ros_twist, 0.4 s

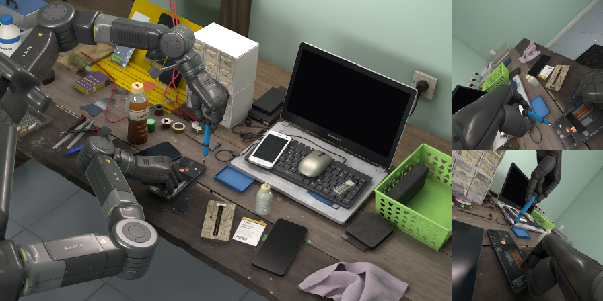R 486 226 19, 42 7 -91, 91 -2 42, 0, tips 21 44 80, 17 48 125, 6 44 75, -10 40 66, -22 39 60. L 584 299 144, 7 0 -100, -67 74 -4, 3, tips 16 -34 124, 16 -58 125, 7 -45 62, -10 -43 56, -22 -42 51. Camera 329 -1141 1264, 16 76 -63, 99 -15 7

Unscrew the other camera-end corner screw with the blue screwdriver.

right_twist: {linear: {x: 0.000, y: 0.000, z: 0.000}, angular: {x: 0.00, y: 0.00, z: 0.00}}
right_gripper: {position: 0.000}
right_thumb: {thumb_x: 0.000, thumb_y: 0.000, thumb_z: 0.000}
right_index: {index_x: 0.000, index_y: 0.000, index_z: 0.000}
right_middle: {middle_x: 0.000, middle_y: 0.000, middle_z: 0.000}
right_ring: {ring_x: 0.000, ring_y: 0.000, ring_z: 0.000}
right_little: {little_x: 0.000, little_y: 0.000, little_z: 0.000}
left_twist: {linear: {x: -0.008, y: 0.001, z: -0.001}, angular: {x: 0.02, y: -0.01, z: -1.96}}
left_gripper: {position: 0.000}
left_thumb: {thumb_x: -0.004, thumb_y: -0.002, thumb_z: 0.000}
left_index: {index_x: 0.000, index_y: 0.000, index_z: 0.000}
left_middle: {middle_x: 0.000, middle_y: 0.000, middle_z: 0.000}
left_ring: {ring_x: 0.000, ring_y: 0.000, ring_z: 0.000}
left_little: {little_x: 0.000, little_y: 0.000, little_z: 0.000}
